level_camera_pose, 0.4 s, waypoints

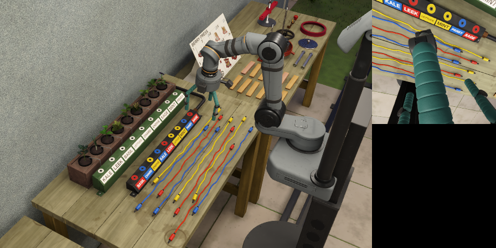R 113 1193 1471, -6 100 5, -57 -8 82, 128. Base. Camera 1417, 2 66 76, 100 -3 0
R528798618494600505443492582128 B500500500

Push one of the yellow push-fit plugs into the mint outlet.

R533803623497600506414495550097
